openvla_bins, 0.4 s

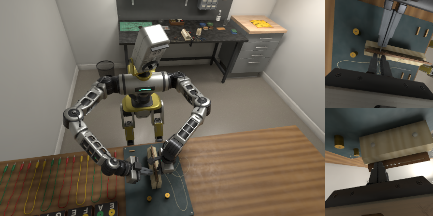R -63 317 874, 77 32 56, -18 -72 67, 1. L -15 309 879, -30 69 66, -18 -72 67, 11. Base. Camera 1808, 7 -69 -72

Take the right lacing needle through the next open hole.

120 129 127 128 128 128 0 131 129 129 114 73 179 25 128 128 128
